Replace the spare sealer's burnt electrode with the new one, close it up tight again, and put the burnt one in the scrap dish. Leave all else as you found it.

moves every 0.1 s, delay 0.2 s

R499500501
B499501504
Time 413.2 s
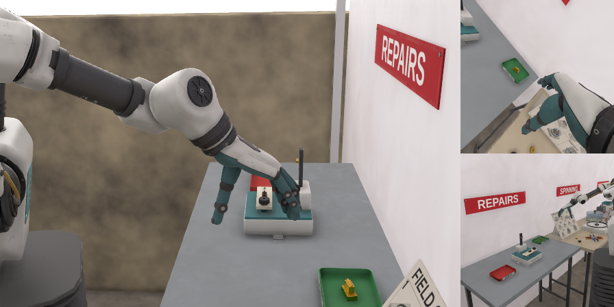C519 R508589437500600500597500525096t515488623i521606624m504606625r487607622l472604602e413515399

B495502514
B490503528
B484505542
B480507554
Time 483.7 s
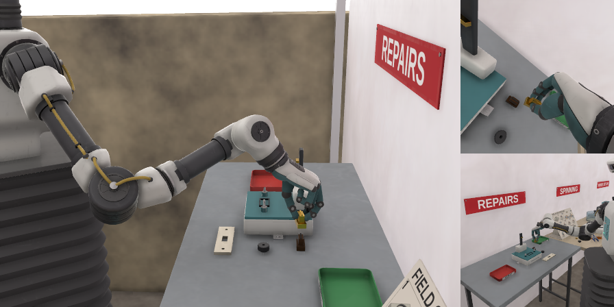C519 R537625517502600500600498497007t515535624i524556626m506557625r490543555l478542550e440602489

R478486554500505500500
R478487553500504500500
R478494553500504500500
R478503552500505500500
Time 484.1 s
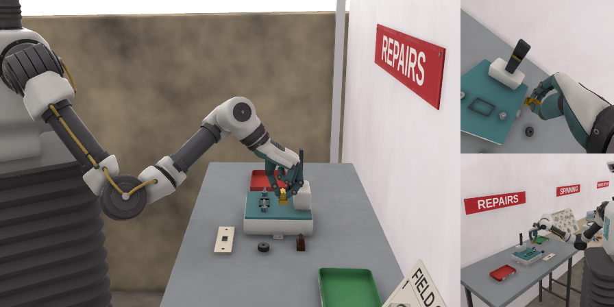C519 R529619537502600501599498490007t515535624i524556626m506557625r490543555l478542550e440612512

R482518541500505500500
R489529526500504500500
R495530511500503500500
R498520503
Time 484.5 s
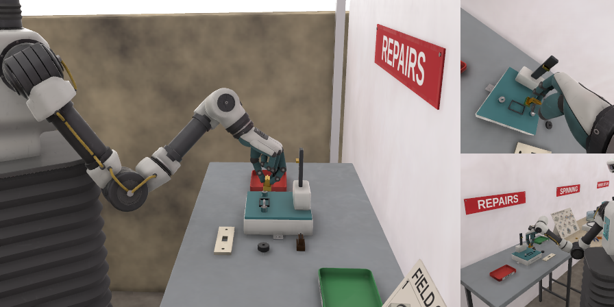C519 R522620556503600501599498484007t515535624i524556626m506557625r490543555l478542550e434617538

R499509501
hold
hold
hold
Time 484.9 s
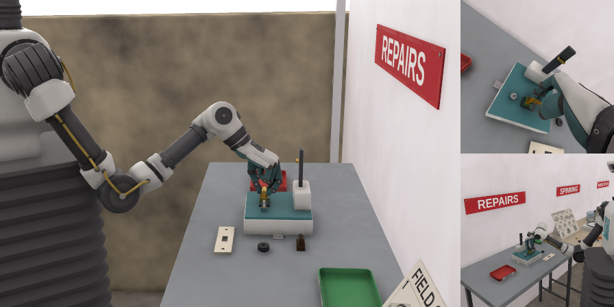C519 R521628559502600501598498481007t515535624i524556626m506557625r490543555l478542550e429619540

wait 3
R499500501500499499500
R499501501500498498500
R499502501499498498500t503516495
R499502501
R499503501
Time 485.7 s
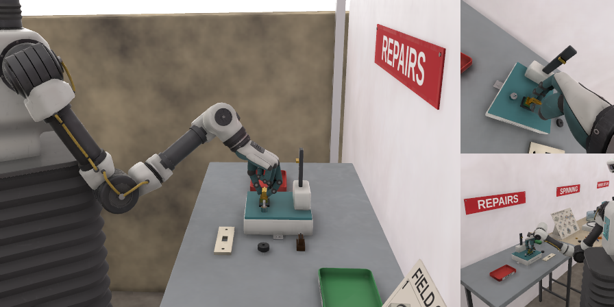C519 R521629559504600501598497482007t515535624i524556626m506557625r490543555l478542550e429620540

R499503501
R499503501
R499503501
R499503500
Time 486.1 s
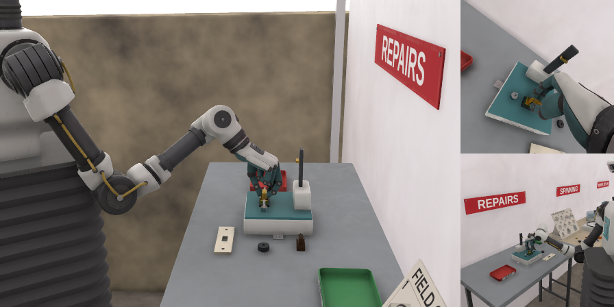C519 R521630559504600501598496483007t515534624i524556626m506557625r490543555l478542550e428620540

R499502500
hold
R499500501
hold
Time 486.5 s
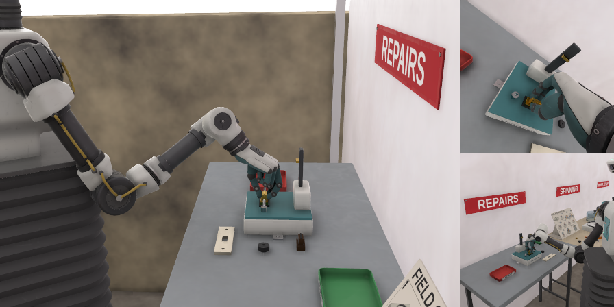C519 R521631559504600501598496483007t515534624i524556626m506557625r490543555l478542550e427620539

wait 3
R499500501
hold
hold
R499501501t502511497i499493498m500496498
Rt500503499i500498499m500499499
Rt500498500i500502500m500502500
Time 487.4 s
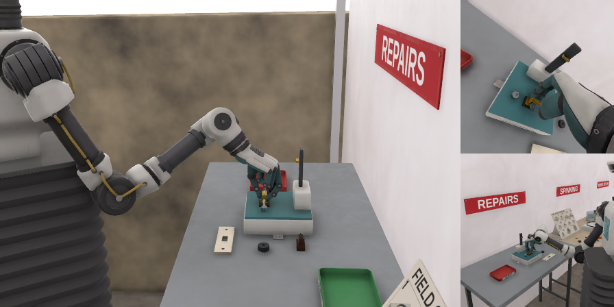C519 R521631559504600501598496483007t515534624i524556626m506557625r490543555l478542550e427620540

Rt500496500i500504500m500503500
Rt500494500i499508500m500506500r500499501l500500501
Rt500490500i499513499m500510500r500498504l500499503
Rt500494500i500509499m500508500l501497504
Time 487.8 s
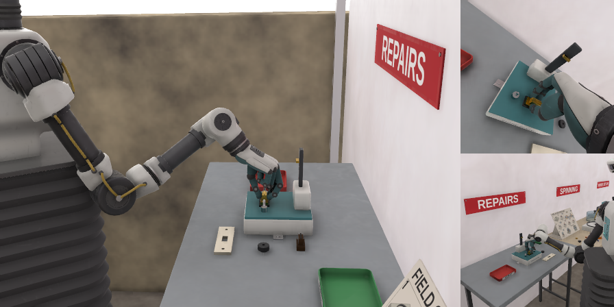C519 R521632559504600501598496483013t515531624i524559626m506560625r490543555l478542550e427620540

Rt500497500i500505500r500498506l500499504
Rr500499504l500499503
Rt500501500l500500502
R499497500i500499500r500500502
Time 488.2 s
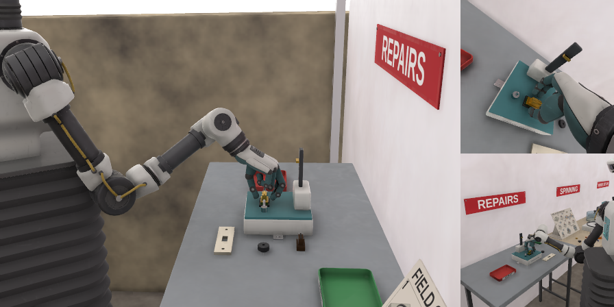C519 R521632559504600501598496483029t515525624i524569625m506569625r490541561l478540555e427620540

R499488500r500500502l501500502
R498480499500499500500
R496476496500497501500r500500502
R492479491499495502500l500500502
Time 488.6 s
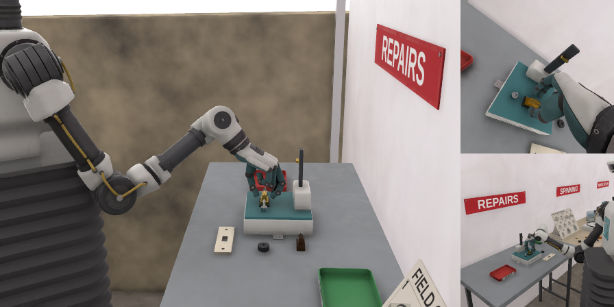C519 R521629559504600501598496483028t515525624i524568626m506569625r490541564l479539557e428620540

R489483487499494503500r500500502
R488489486499494503500
R492494491
hold
